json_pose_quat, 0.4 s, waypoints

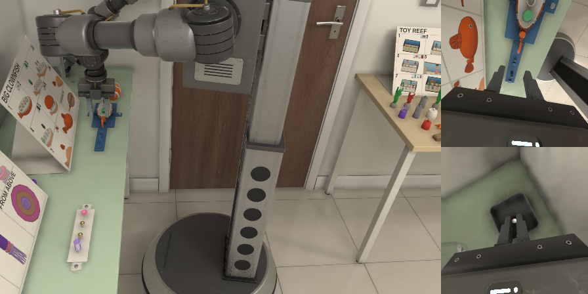R 703 -450 23, 60 -5 -80, -7 -100 0, 10. L 430 -46 96, 0 0 -100, -98 -18 0, 40. Base. Camera 28 1129 892, -1 -80 -60, -99 -6 9
{"right": {"position": [0.703, -0.450, 0.023], "rotation": [0.012, 0.948, -0.034, 0.318], "gripper": 0.010}, "left": {"position": [0.430, -0.046, 0.096], "rotation": [0.000, -0.770, 0.639, -0.002], "gripper": 0.040}, "base": [0.000, 0.000, 0.000]}

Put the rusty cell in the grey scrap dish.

{"right": {"position": [0.703, -0.450, 0.022], "gripper": 0.021}}
